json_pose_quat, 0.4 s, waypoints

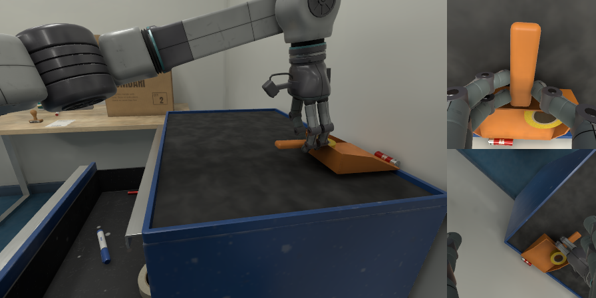R 526 -114 1261, 0 0 -100, 0 100 0, 126, tips 0 -75 146, 12 74 147, -12 74 147. L 706 34 1011, 13 -10 -99, 71 71 2, 17, tips 0 17 145, 12 -17 147, -12 -17 146. Camera 262 -63 1159, 77 52 -37, 56 -83 1
{"right": {"position": [0.526, -0.114, 1.261], "rotation": [0.001, -0.001, -1.000, 0.000], "gripper": 0.126, "thumb": [0.000, -0.075, 0.146], "index": [0.012, 0.074, 0.147], "middle": [-0.012, 0.074, 0.147]}, "left": {"position": [0.706, 0.034, 1.011], "rotation": [0.082, 0.382, 0.920, -0.023], "gripper": 0.017, "thumb": [0.000, 0.017, 0.145], "index": [0.012, -0.017, 0.147], "middle": [-0.012, -0.017, 0.146]}}

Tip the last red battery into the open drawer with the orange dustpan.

{"right": {"rotation": [0.001, -0.001, -1.000, 0.001]}, "left": {"position": [0.705, 0.034, 1.011], "rotation": [0.088, 0.380, 0.920, -0.026], "gripper": 0.003, "thumb": [0.000, -0.015, 0.126], "index": [0.012, 0.007, 0.137], "middle": [-0.012, 0.010, 0.132]}}
